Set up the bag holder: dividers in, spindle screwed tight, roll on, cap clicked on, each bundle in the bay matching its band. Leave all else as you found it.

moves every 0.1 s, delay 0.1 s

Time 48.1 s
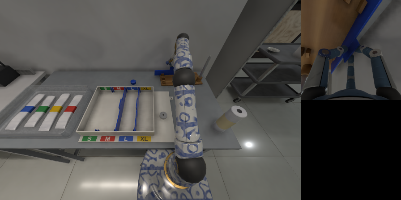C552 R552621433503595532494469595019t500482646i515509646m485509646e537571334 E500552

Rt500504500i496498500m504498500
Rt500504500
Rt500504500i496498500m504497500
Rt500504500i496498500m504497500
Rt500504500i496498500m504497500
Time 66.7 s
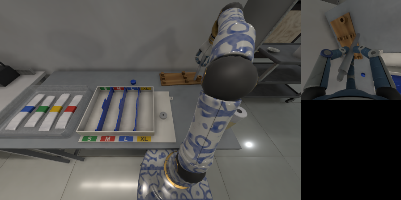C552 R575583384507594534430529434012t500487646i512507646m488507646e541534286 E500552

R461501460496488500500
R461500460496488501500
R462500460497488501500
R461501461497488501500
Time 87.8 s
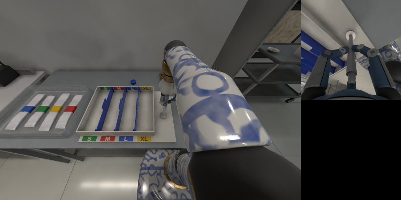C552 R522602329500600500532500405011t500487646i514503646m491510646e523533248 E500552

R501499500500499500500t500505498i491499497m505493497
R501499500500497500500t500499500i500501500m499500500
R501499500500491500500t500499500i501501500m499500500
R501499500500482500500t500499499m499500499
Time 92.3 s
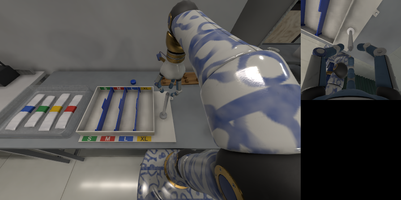C552 R524577329500600500600500501049t500467647i528516646m472516646e531532250 E500552

R541481491t500482500i516510500m484509500
R549494490t500487500i512507500m488507500
R552502489
R553504489
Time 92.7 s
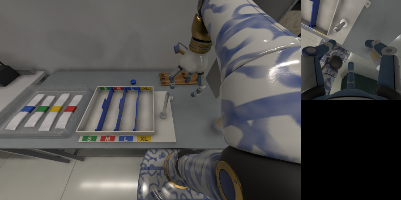C552 R543572325499600500600501500085t500449647i544525647m457525646e531532248 E500552

R553505489
R554505489
R554505488
R553505488
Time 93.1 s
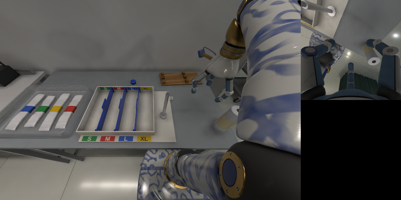C552 R562574320499600500600501500087t500448647i545526647m456526646e532532248 E500552

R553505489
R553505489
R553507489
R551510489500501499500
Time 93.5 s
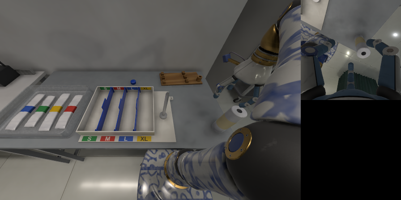C552 R584576315499600500600501500087t500448647i545526647m455526646e535531252 E500552

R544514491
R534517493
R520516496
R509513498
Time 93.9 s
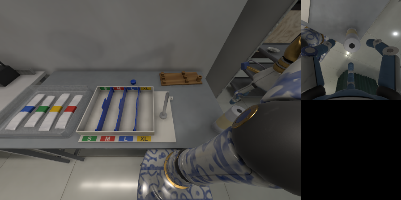C552 R601583312499600500600501499087t500448647i545526647m455526646e540531259 E500552

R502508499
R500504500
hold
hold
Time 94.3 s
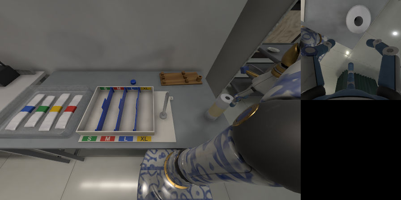C552 R601585312500600500600500499087t500448647i545526647m455526646e540531259 E500552

R500500500
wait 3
R499500506
R497500514
R494500525
R491499533
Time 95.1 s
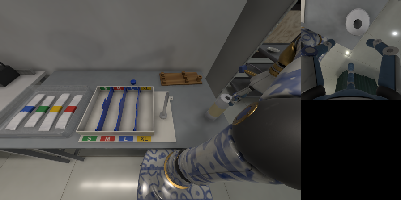C552 R600585315500600500600500499087t500448647i545526647m455526646e542531262 E500552

R491499532
R494500525
R496500515
R498500508
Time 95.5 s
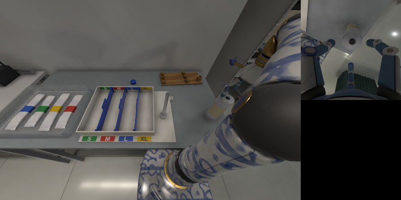C552 R597585327500600500600500499087t500448647i545526646m455526646e544531267 E500552

R499500504
hold
hold
R500499500
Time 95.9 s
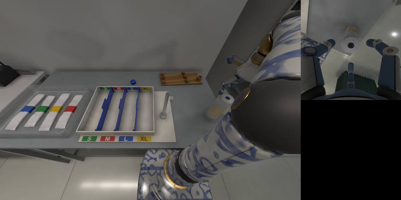C552 R597585329500600500600500499087t500448647i545526647m455526646e545531268 E500552

hold
hold
R500507500
R500515500
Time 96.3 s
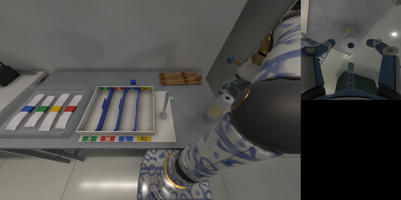C552 R597585329500600500600500499087t500448647i545526646m455526646e545531268 E500552

R500525500
R500533500
R499536500
R499533500t500503500i497499500m503499500
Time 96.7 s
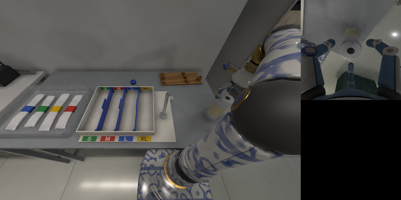C552 R597597329500600500600500499087t500448647i545526647m455526646e545531268 E500552

R500524499t500502500
R500516499t500506500i493496500m507496500
R500508500t500503500i498498500m502498500
R500504500t500504500i496497500m504497500
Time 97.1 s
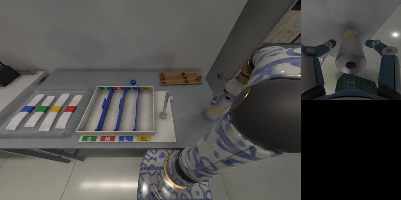C552 R597606329500600500600500499078t500452647i540523647m460523646e545531268 E500552

Rt500501500i501500500m499500500
hold
R500500500t500503500i497499500m502499500
Rt500505500i496498500m504498500
Rt500505500i496498500
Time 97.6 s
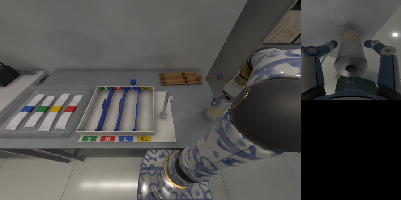C552 R597607329500600500600500499075t500455647i540523647m460523646e545531268 E500552

Rt500505500i496498500m504498500
Rt500505500i496498500m504498500
Rt500506500i496497500m504498500
Rt500506500i496497500m504498500
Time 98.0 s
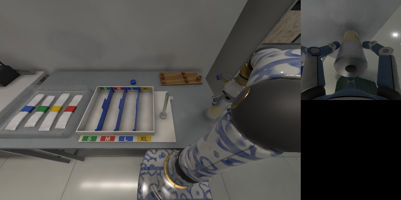C552 R597607329500600500600500499062t500462647i534520647m466520647e545531268 E500552

Rt500501500i499499500m500500501
Rt500503499i495498499m504497499
Rt500507498i491495498m509494498
hold
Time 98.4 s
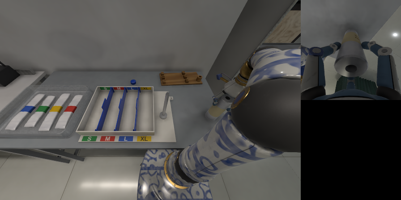C552 R597607329500600500600500499059t500464647i532519647m467519647e545531268 E500552

hold
R500494500m508496498
R500486500i493496498
R499472500m507496498
R498460500
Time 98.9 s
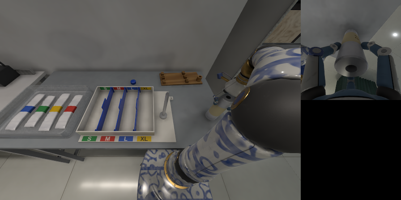C552 R597603329500600500600500499057t500464647i532519647m468519647e544531267 E500552

R495452501
R491449501
R484450501
R478451500
